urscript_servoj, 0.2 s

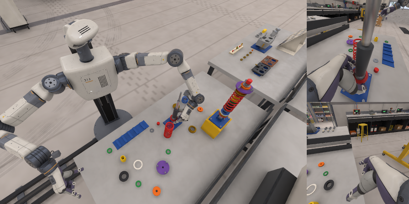R joints 55 69 -55 111 61 -49 76, 594 -272 196, 20 57 -80, 94 -34 0, 72, tips 15 -12 123, 15 106 124, 6 43 74, -10 40 66, -21 39 60. L joints -65 130 4 71 23 68 99, 482 395 83, -41 -49 -77, -77 64 0, 45, tips 15 -5 124, 15 -87 125, 6 -44 68, -10 -42 59, -22 -40 54. Torso joints 597. Base. Camera 852 -33 987, -51 32 -80, 51 86 3
servoj([0.9653, 1.2083, -0.9537, 1.9401, 1.0620, -0.8575, 1.3349]) # right
rq_move(64) # right
set_thumb([0.015, -0.012, 0.123]) # right
set_index([0.015, 0.106, 0.124]) # right
set_middle([0.006, 0.043, 0.074]) # right
set_ring([-0.010, 0.040, 0.066]) # right
set_little([-0.021, 0.039, 0.060]) # right
servoj([-1.1390, 2.2766, 0.0614, 1.2338, 0.4024, 1.1827, 1.7315]) # left
rq_move(135) # left
set_thumb([0.015, -0.005, 0.124]) # left
set_index([0.015, -0.087, 0.125]) # left
set_middle([0.006, -0.044, 0.068]) # left
set_ring([-0.010, -0.042, 0.059]) # left
set_little([-0.022, -0.040, 0.054]) # left
set_torso([0.597])
set_base([0.000, 0.000, 0.0000])

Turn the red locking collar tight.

servoj([0.9651, 1.2103, -0.9530, 1.9437, 1.0610, -0.8579, 1.3374]) # right
set_index([0.016, 0.106, 0.124]) # right
set_middle([0.006, 0.044, 0.074]) # right
servoj([-1.0727, 2.2311, 0.0267, 1.3187, 0.4345, 1.0770, 1.7574]) # left
rq_move(138) # left
set_thumb([0.015, -0.006, 0.124]) # left
set_middle([0.006, -0.044, 0.073]) # left
set_ring([-0.010, -0.040, 0.063]) # left
set_little([-0.021, -0.040, 0.057]) # left
set_base([0.000, 0.000, -0.0002])
